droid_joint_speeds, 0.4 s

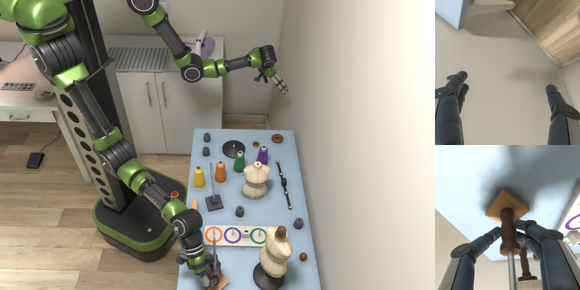R joints 16 24 64 -26 -48 -108, 702 -399 845, 39 14 -91, -36 93 0, 17, tips 0 -17 145, 12 18 146, -12 17 146. L joints 32 20 84 -33 -97 -58, 545 575 917, 40 24 -88, -83 51 -24, 126, tips 0 75 145, 12 -74 147, -12 -74 147. Torso joints 683. Base. Camera 911 -794 1977, -31 60 -74, 89 45 0

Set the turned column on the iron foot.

[0.00, -0.03, 0.25, 0.08, -0.21, -0.12, 1.00, 0.000, 0.008, -0.004, 0.000, -0.010, -0.006, 0.000, -0.008, -0.004, 0.00, 0.00, 0.00, 0.00, 0.00, 0.00, 0.00, 0.000, 0.000, 0.000, 0.000, 0.000, 0.000, 0.000, 0.000, 0.000, 0.000, 0.000, 0.000, 0.000]
